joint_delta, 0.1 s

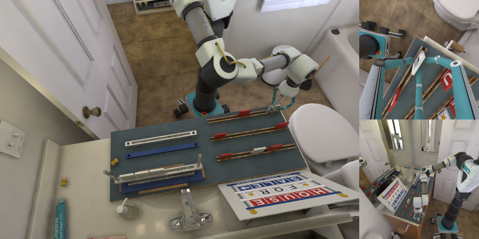R joints 66 6 -103 94 64 -78 109, 450 135 66, 0 0 -100, 96 -28 0, 28, tips 0 -20 199, 18 10 199, -18 10 200. Torso joints 534. Base. Camera 737 -507 945, -45 16 -88, 42 90 -5

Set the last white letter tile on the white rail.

R500500500501499500501490t500507500i493496500m505498500 B500500500
